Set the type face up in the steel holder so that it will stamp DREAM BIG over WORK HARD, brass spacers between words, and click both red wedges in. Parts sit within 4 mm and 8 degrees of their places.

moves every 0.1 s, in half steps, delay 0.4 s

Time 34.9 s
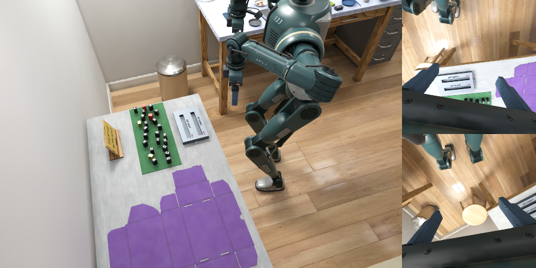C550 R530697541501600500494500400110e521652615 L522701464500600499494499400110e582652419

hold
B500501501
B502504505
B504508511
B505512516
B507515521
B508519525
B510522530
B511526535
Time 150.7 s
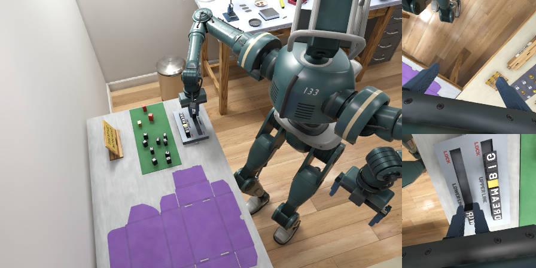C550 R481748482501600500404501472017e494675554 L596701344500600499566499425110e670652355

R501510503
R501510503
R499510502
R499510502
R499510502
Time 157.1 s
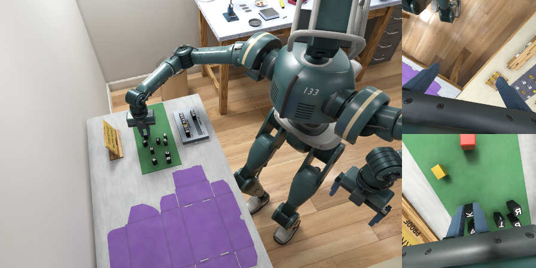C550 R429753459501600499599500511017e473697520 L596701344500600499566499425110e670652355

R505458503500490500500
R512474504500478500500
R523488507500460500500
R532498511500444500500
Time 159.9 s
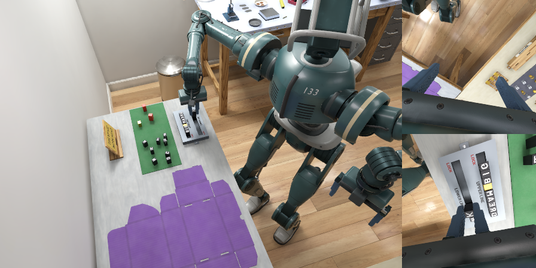C550 R482742479500600500403500475017e492676552 L596701344500600499566499425110e670652355

hold
hold
hold
hold
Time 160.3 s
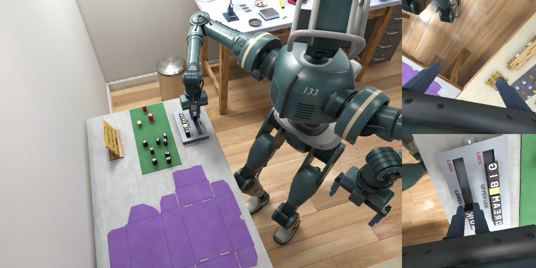C550 R483748479501600500404501471017e492678552 L596701344500600499566499425110e670652355

R497502501
R497508501
R499510502
R499510502
R499512502
R499512502
R499510502
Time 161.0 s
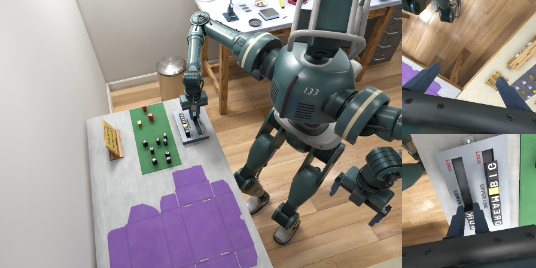C550 R482749479500600500404500471017e492678552 L596701344500600499566499425110e670652355

R500506500
R500502500
hold
hold
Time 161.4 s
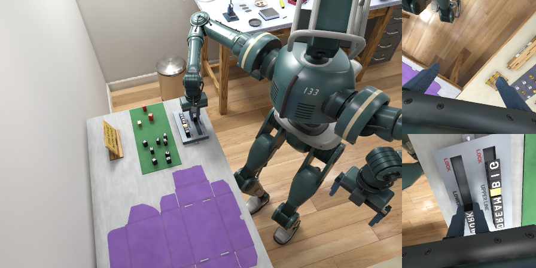C550 R482752479500600500404500471017e492678552 L596701344500600499566499425110e670652355

R500500500500500500510
R500500500500500500509
hold
hold
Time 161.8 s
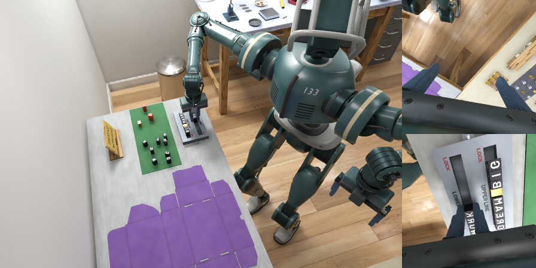C550 R482752479500600500404500471017e492678552 L596701344500600499566499425110e670652355

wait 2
R500476500
R498456499500502500500
R487462500500510500500
R470482498500520500500
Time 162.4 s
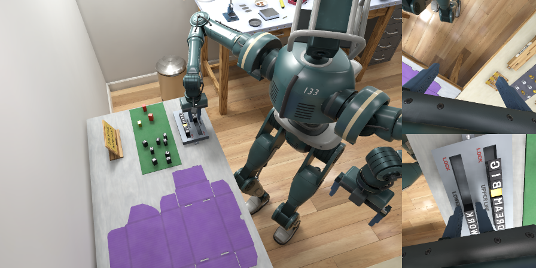C550 R482752479500600500404500471026e492678552 L596701344500600499566499425110e670652355

R444494497500536500500
R422500495500550500500
R402500496500566500500
R386500495500576500500
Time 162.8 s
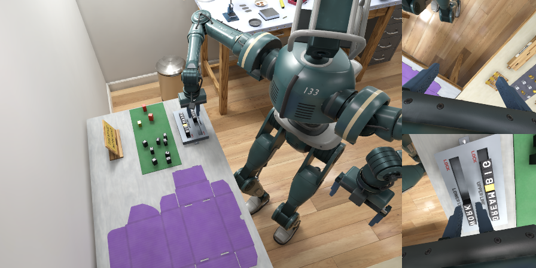C550 R480746479500600500403500477026e492677553 L596701344500600499566499425110e670652355

R382500495500578500500
R380500494500580500500e464526455
R380500494499578502500
R383500494501576503500
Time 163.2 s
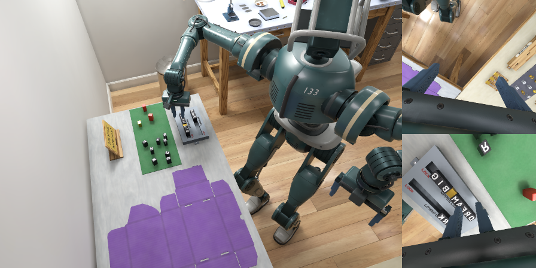C550 R462745478501600500402501518026e489680549 L596701344500600499566499425110e670652355

R397502496502570501500
R415502496501556503500
R439504497501540503500
R465508498501522503500
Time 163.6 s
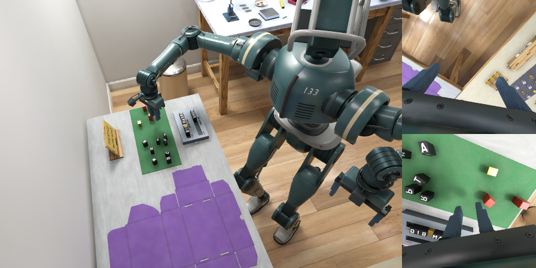C550 R435745477501600499429502571026e481686539 L596700344500600499566499425110e670652355

R483506498501510503500
hold
hold
hold
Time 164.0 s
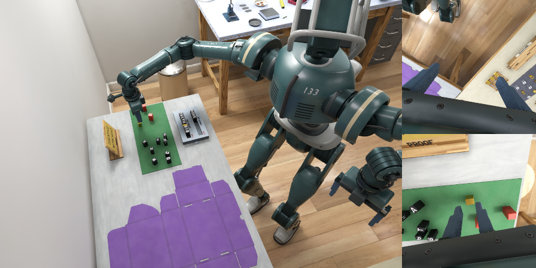C550 R419746476501600499460501592026e475691527 L596701344500600499566499425110e670652355

R501516503
R501532503
R500534500
R501528498
R500516500
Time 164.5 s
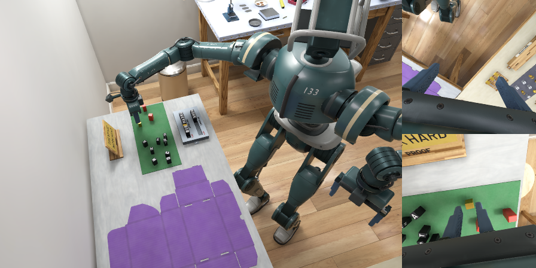C550 R418747476500600500463500593026e474691526 L596701344500600499566499425110e670652355

R500504500
hold
hold
R500500500500500500483
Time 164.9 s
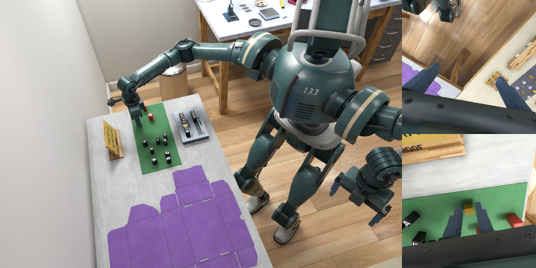C550 R418753476500600500463500593026e475693526 L596701344500600499566499425110e670652355

hold
hold
hold
hold
hold
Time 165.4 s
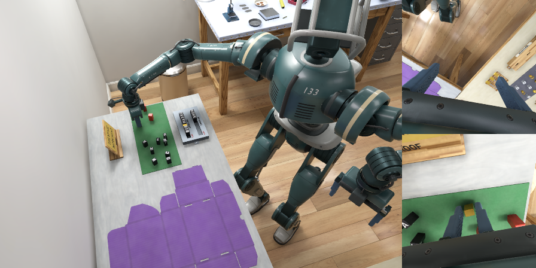C550 R418754476500600500463500593020e475693526 L596701344500600499566499425110e670652355

R500486500
R500470500
R500454500
R503446499498498499500
R513458500500490500500
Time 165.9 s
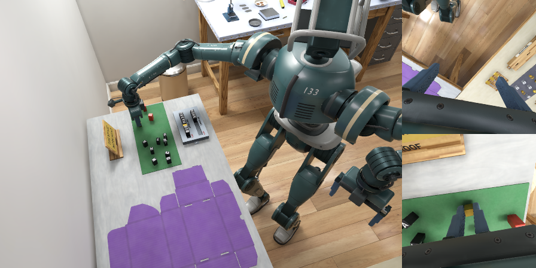C550 R418753476500600500462500593017e475693526 L596701344500600499566499425110e670652355

R530474502500480500500
R555488501500464500500
R579498499500448500500
R601502499501436498500
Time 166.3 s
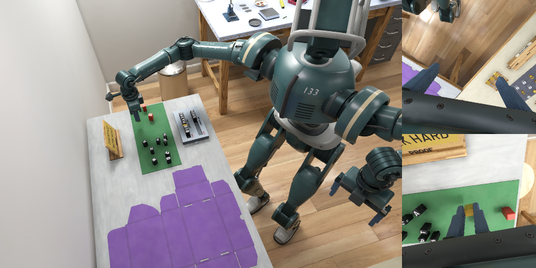C550 R419744476500600499461501592017e475691526 L596701344500600499566499425110e670652355

R617500498501426498500
R620500497500422500500
R623500498501420498500
R623500498499420497500
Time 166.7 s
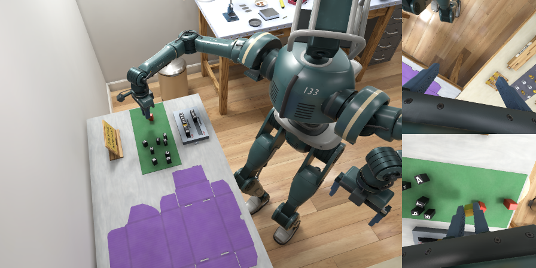C550 R433741476500600499434500575017e478688534 L596701344500600499566499425110e670652355

R620500497499422497500
R606500497501430498500
R586502498501444498500
R558506500501462498500
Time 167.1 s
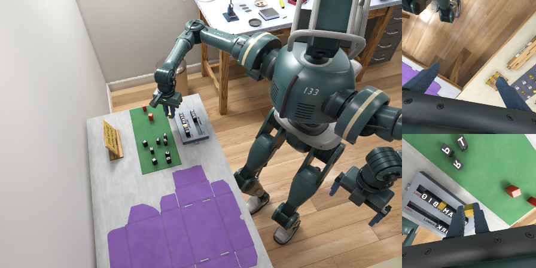C550 R459741476500600500404500526017e485683545 L596701344500600499566499425110e670652355

R534512499498476499500
R516530499498488499500
R504542500
R500530500
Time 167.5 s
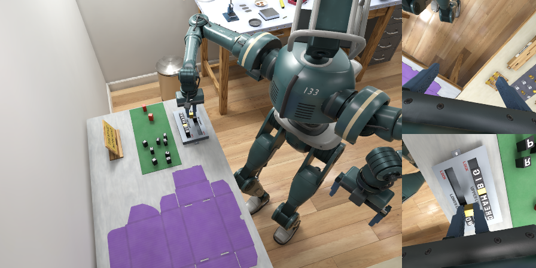C550 R480742475500600500402500479017e490679550 L596701344500600499566499425110e670652355

hold
hold
hold
hold
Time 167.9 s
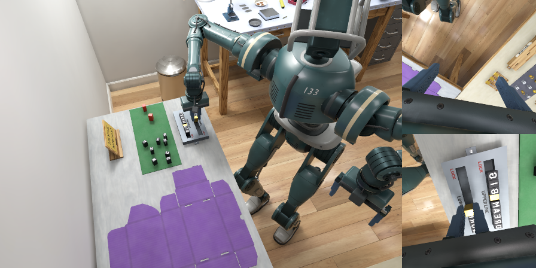C550 R484748475501600499404501471017e490680550 L596701344500600499566499425110e670652355

hold
R498500499
hold
R499498497
hold
R500500500
hold
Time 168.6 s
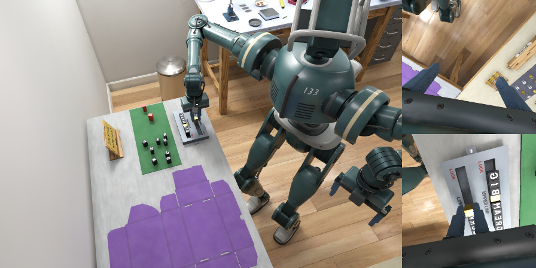C550 R483749475501600499404500471017e489680550 L596701344500600499566499425110e670652355

R500504504
R500508504
R499510502
R499510502
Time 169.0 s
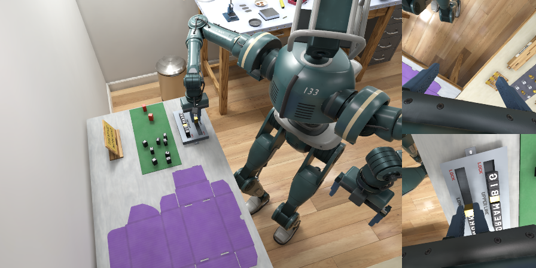C550 R483749475501600499404500471017e489680549 L596701344500600499566499425110e670652355

R499510502
R499510502
R499510502
R501510503
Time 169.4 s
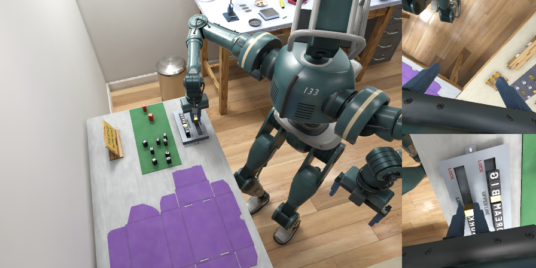C550 R483750476501600499404500471017e490680550 L596701344500600499566499425110e670652355

R501508503
hold
R499504502
hold
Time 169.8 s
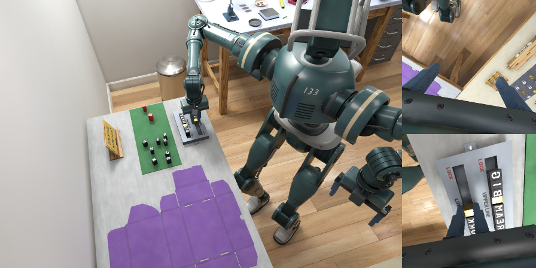C550 R483753476501600499404500471017e489680550 L596701344500600499566499425110e670652355

R500500500
hold
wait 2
R500500500500500500510
R500500500500500500509
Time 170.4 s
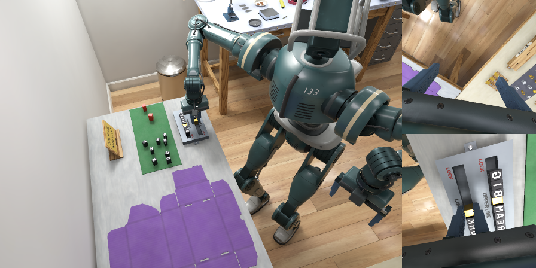C550 R483753476501600499404500471017e489680550 L596701344500600499566499425110e670652355

hold
hold
hold
hold
hold
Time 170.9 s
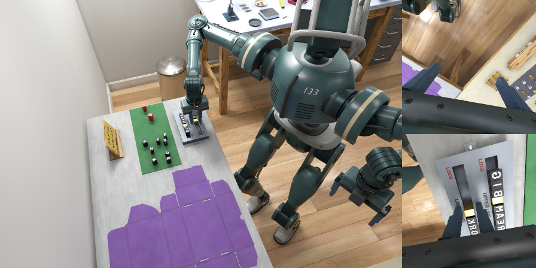C550 R483753476501600499404500471027e489680550 L596701344500600499566499425110e670652355

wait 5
R501502503
hold
R500500500
hold
hold
R500484500
R499460502
R495458497500494500500
R486476488502486501500
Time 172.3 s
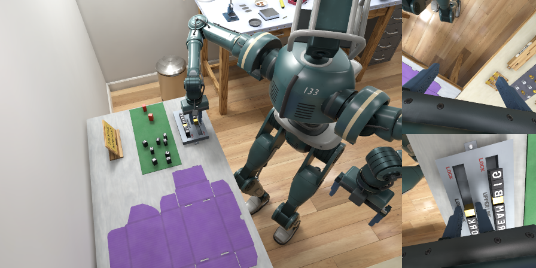C550 R483753476501600499404500471026e489680550 L596701344500600499566499425110e670652355

R469492472500470500500
R452498456501454498500
R438500445501440498500
R425500434500426500500
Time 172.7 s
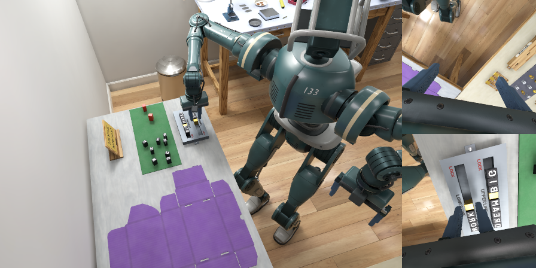C550 R483747476500600499405500470026e490679550 L596700344500600499566499425110e670652355

R418500431499420502500
R418500431499418502500
R419500429499418502500
R417500428499418502500e467516413
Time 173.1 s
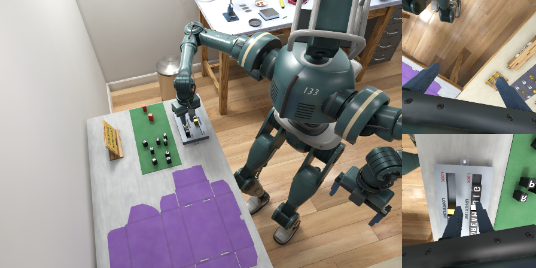C550 R473745467501600500419501441026e483686542 L596701344500600499566499425110e670652355

R424500433501424503500e474508418
R436500444501436503500e480502428
R452502461499454502500
R469506476499470502500
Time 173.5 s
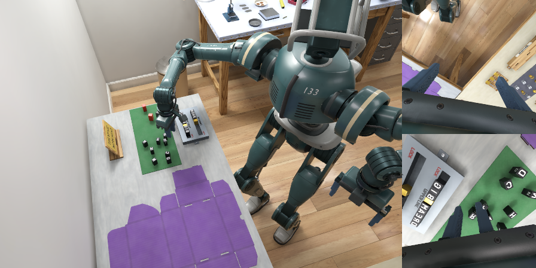C550 R455745452501600500468500405026e475695525 L596700344500600499566499425110e670652355

R484508488499484502500
R494504495499494502500
hold
R500500500500500500500
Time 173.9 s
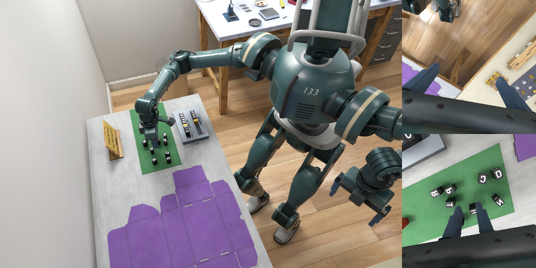C550 R441746440501600500516500401026e470696509 L596701344500600499566499425110e670652355

hold
hold
R500502500
R498504504500498500500
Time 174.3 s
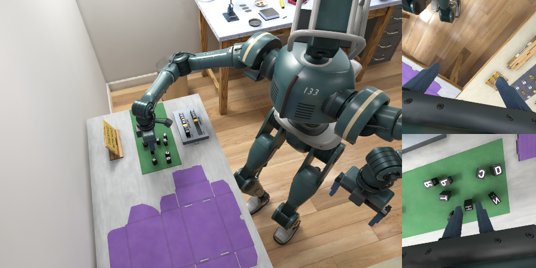C550 R439747438500600500523500403026e470696507 L596701344500600499566499425110e670652355

R496510503
R497516501500498500500
R500522500
R502530501
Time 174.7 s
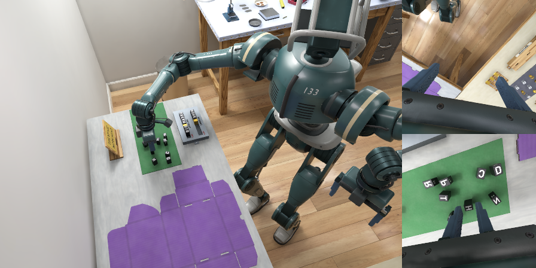C550 R439747438501600500523500403026e470696507 L596701344500600499566499425110e670652355

R502524501
R500510500
hold
hold
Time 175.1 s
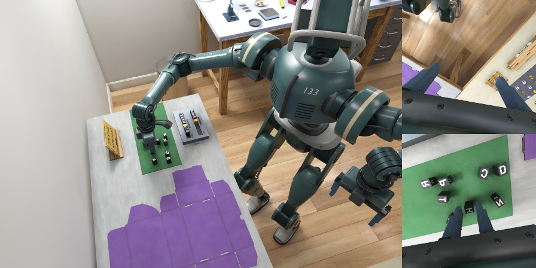C550 R439751438501600500525500403026e470697507 L596701344500600499566499425110e670652355

R500500500500500500483
hold
hold
hold
hold
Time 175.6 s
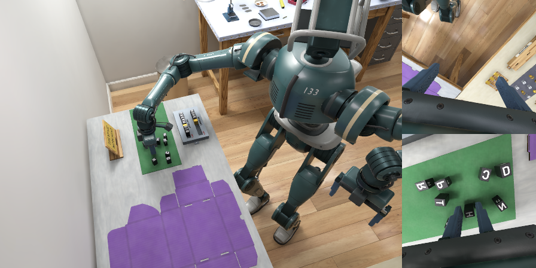C550 R439753438501600500525500403026e470698507 L596701344500600499566499425110e670652355

hold
R500486500
R500470500
R500454500
R502446501500502500500
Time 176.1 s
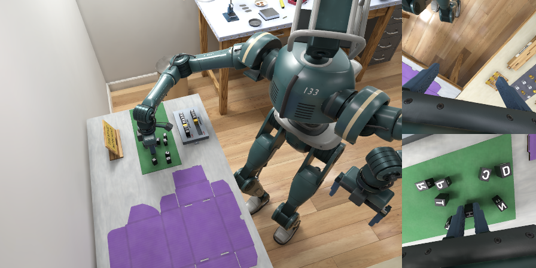C550 R439753438501600500525500403017e470698507 L596701344500600499566499425110e670652355

R510456507500510500500
R521474517500520500500
R539490530500538500500
R556498541501554498500
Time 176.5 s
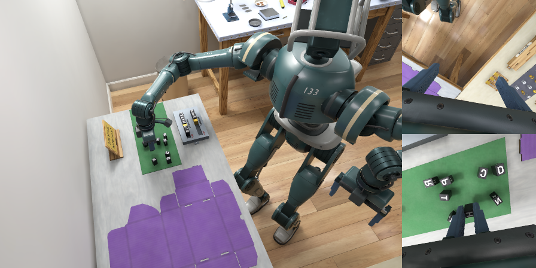C550 R439746438500600500524500403017e470696507 L596701344500600499566499425110e670652355

R571500551501568498500
R581500558500578500500
R585500562500582500500
R585500562498582499500
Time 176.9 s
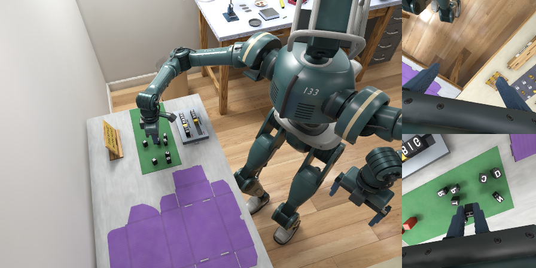C550 R445741443500600500503500400017e470694512 L596701344500600499566499425110e670652355

R585500562499582497500
R584500561501580498500
R574500554501572498500
R561502543498560499500
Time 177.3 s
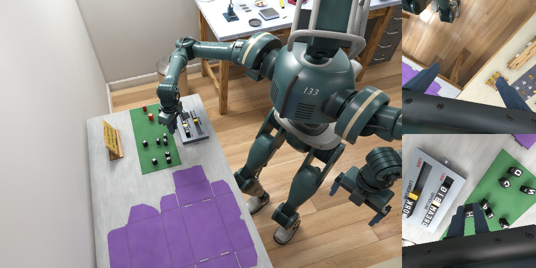C550 R463741456500600500448500415017e475692528 L596701344500600499566499425110e670652355

R541506529500542500500
R525512517501524498500
R512530508501512498500
R503542504
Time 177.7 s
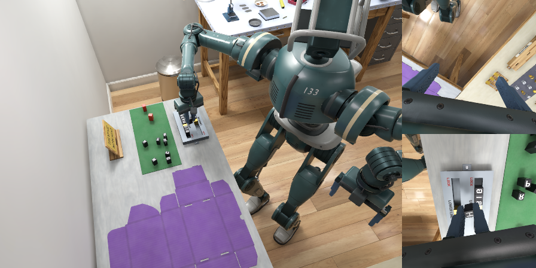C550 R480741468500600500410500456017e483685542 L596701344500600499566499425110e670652355

R500530500
hold
hold
hold
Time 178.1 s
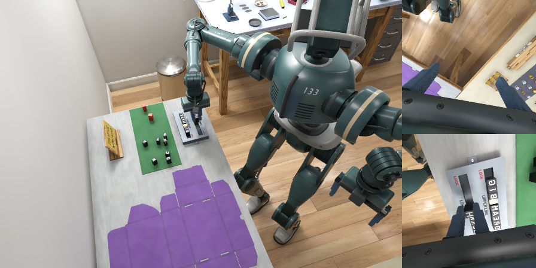C550 R485746472501600500404501472017e487682547 L596701344500600499566499425110e670652355

R497502501
R496504503
R498506504
R499508502
R499510502
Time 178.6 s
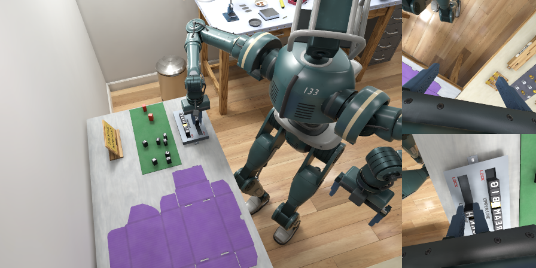C550 R485748472501600500404501471017e487683546 L596701344500600499566499425110e670652355

R499512502
R499512502
R500510500
R500508500
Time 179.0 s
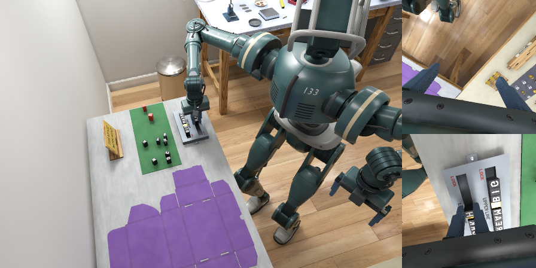C550 R484750472501600500404501472017e487683547 L596701344500600499566499425110e670652355

R499504502
hold
hold
R500502500500500500510
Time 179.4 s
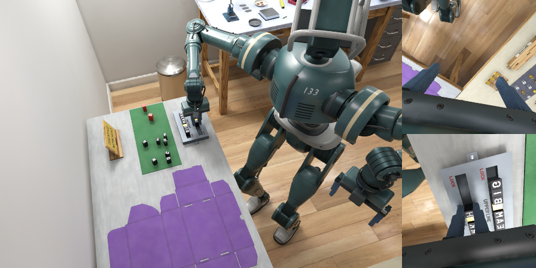C550 R484752473501600500404501471017e487684547 L596701344500600499566499425110e670652355

R500502500500500500509
hold
R500500500
hold
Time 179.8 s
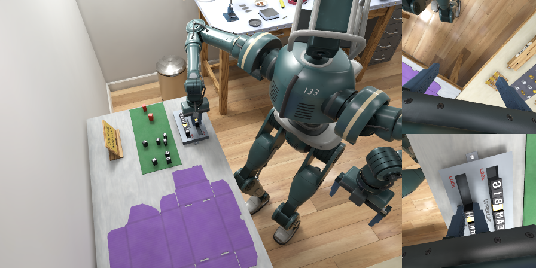C550 R484752473501600500404501471017e487684547 L596701344500600499566499425110e670652355

hold
R500476500
R498454499
R489462495500496500500
R475482488500494500500
R453494477500488500500
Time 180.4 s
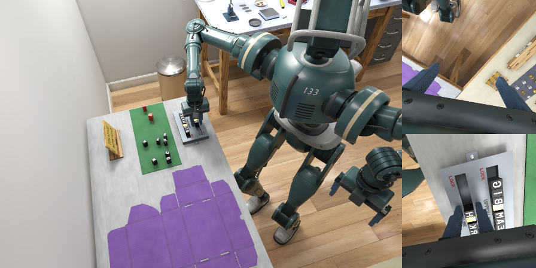C550 R484752473501600500404501471026e487684547 L596701344500600499566499425110e670652355

R434500467500482500500
R415500460500478500500
R404500455500476500500e465528445
R401500451500474500500
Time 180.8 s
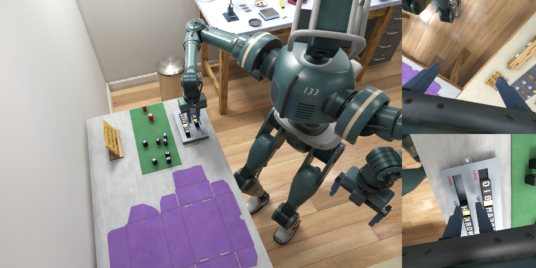C550 R480745471501600500405501468026e487683546 L596701344500600499566499425110e670652355

R400500450501474503500
R399502452499474502500
R400500453499474502500
R413500459499478502500
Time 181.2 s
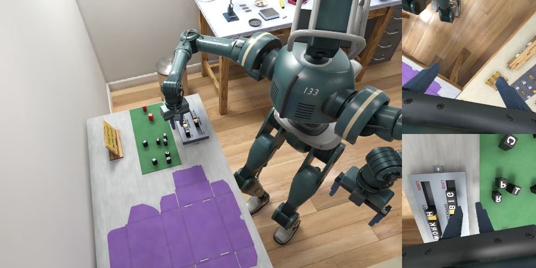C550 R461745462501600500412501452026e480689537 L596700344500600499566499425110e670652355

R426500464501482503500
R449504477501488503500
R470508488499492502500
R485508495
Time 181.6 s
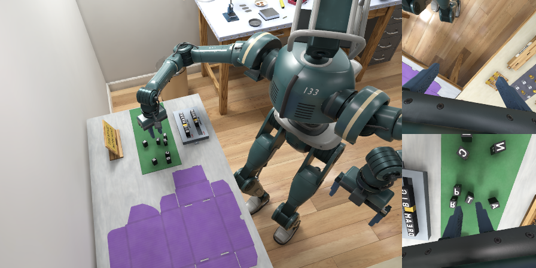C550 R440745451501600499423501436026e473695521 L596700344500600499566499425110e670652355

hold
R500500500
hold
R500502500
